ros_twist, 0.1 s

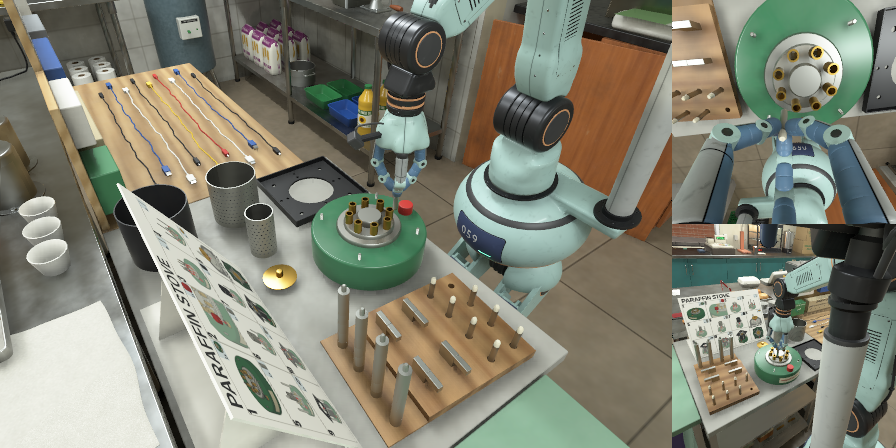R 335 2 174, 0 1 -100, -62 -79 -1, 5, tips 0 -12 145, 8 5 144, -8 5 144. Base. Camera 789 478 627, -43 -64 -64, -83 56 0

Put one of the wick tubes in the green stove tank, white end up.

twist: {linear: {x: 0.046, y: -0.204, z: 0.022}, angular: {x: 0.00, y: 0.00, z: 0.00}}
gripper: {position: 0.000}
thumb: {thumb_x: 0.000, thumb_y: 0.000, thumb_z: 0.000}
index: {index_x: 0.000, index_y: 0.000, index_z: 0.000}
middle: {middle_x: 0.000, middle_y: 0.000, middle_z: 0.000}
cmd_vel: {linear: {x: 0.000, y: 0.000}, angular: {z: 0.00}}
